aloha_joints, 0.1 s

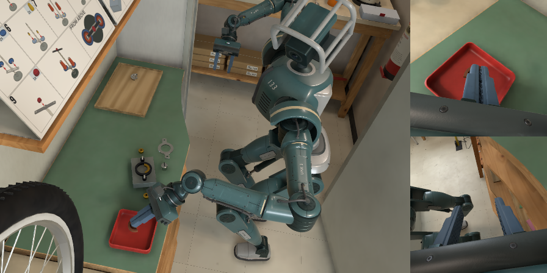R joints 26 108 -30 137 -26 47 -75, 291 -197 91, 9 81 -57, 99 -10 1, 50. L joints 78 93 -79 108 -132 52 56, 497 557 60, 71 36 -60, 44 -90 -2, 2. Torso joints 274. Base. Camera 361 1105 1009, -2 -70 -72, -99 -8 11
[1.364, 1.625, -1.384, 1.883, -2.300, 0.915, 0.975, 0.02, 0.461, 1.894, -0.516, 2.387, -0.448, 0.827, -1.317, 0.45, 0.274, 0.000, 0.000, 0.000]

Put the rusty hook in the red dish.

[1.326, 1.624, -1.414, 1.881, -2.348, 0.865, 1.027, 0.00, 0.461, 1.894, -0.517, 2.387, -0.447, 0.827, -1.318, 0.45, 0.274, 0.000, 0.000, 0.000]
